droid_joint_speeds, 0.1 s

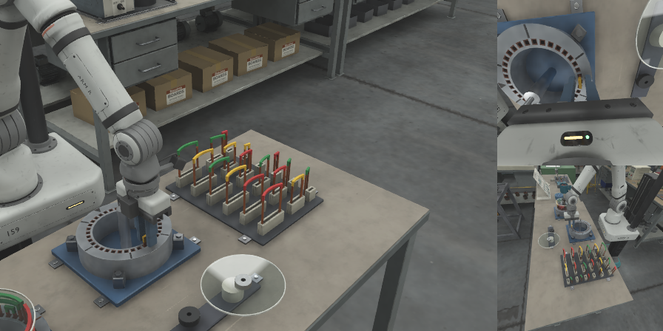R joints -16 19 121 0 40 -80, 479 121 938, 1 0 -100, 100 9 1, 19. Torso joints 485. Camera 1246 -345 1675, -60 59 -54, 68 73 3

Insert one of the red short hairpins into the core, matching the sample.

[-0.14, -0.17, -0.14, -0.01, 0.31, 0.15, 0.83, 0.000]
